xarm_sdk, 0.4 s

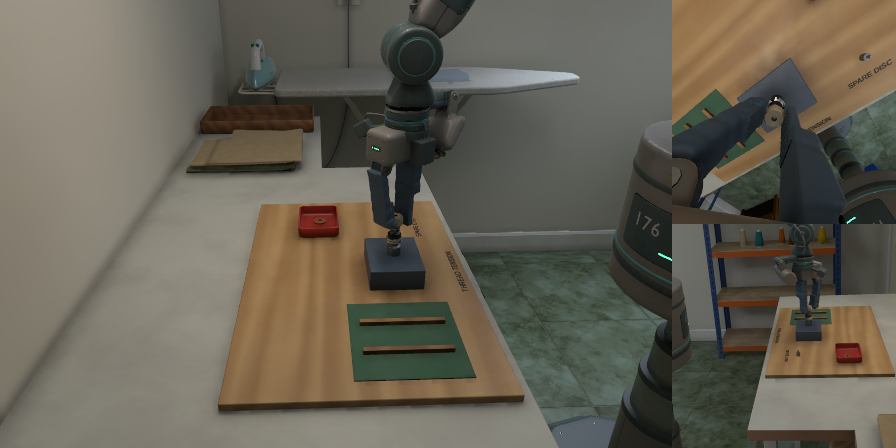R 561 -121 109, 0 -1 -100, -92 -40 0, 23. Camera 874 569 472, -26 -86 -45, -96 29 -1
arm.set_servo_cartesian([560.9, -121.4, 109.1, -179.9, -0.5, -66.7])
arm.set_gripper_position(222)

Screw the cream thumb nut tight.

arm.set_servo_cartesian([561.9, -112.0, 108.7, -179.6, 0.1, -116.1])
arm.set_gripper_position(4)
